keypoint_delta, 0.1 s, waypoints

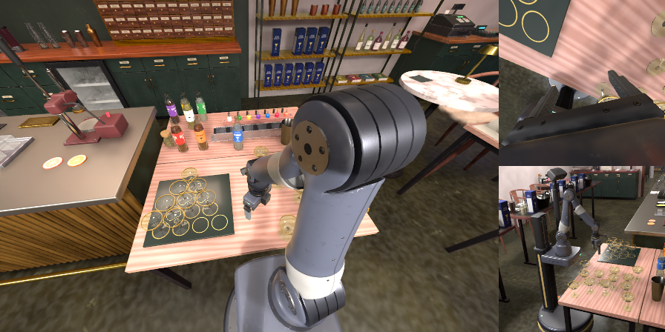R 29 609 333, -1 100 0, 61 0 79, 98. Base. Head -7 48. Camera 777, 0 74 67, 100 0 0

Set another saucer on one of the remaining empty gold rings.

R575505476503501499501500500 B500499500 E499500
